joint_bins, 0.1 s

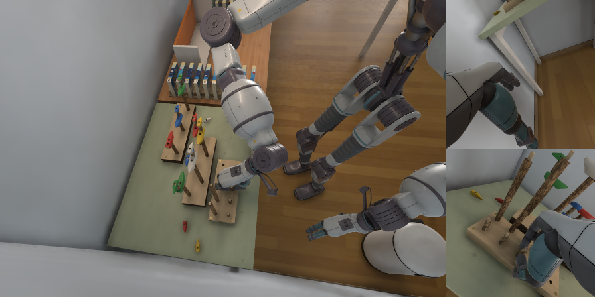R joints 83 10 -109 100 26 -90 118, 579 151 795, 7 -1 -100, 97 -24 7, 4, tips 24 39 133, 27 73 135, 9 55 93. L joints -32 13 18 121 30 -41 -13, 249 382 652, 0 0 -100, -100 0 0, 119, tips 21 14 152, 30 -130 154, 6 -130 154. Torso joints 531. Base. Camera 618 406 1627, -6 -46 -89, -96 27 -8

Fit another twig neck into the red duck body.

128 128 128 128 128 128 128 0 128 128 128 128 127 128 128 128 128 128 128 128 128 128 128 128 255 128 128 128 128 128 128 128 128 128 128 128 128 128
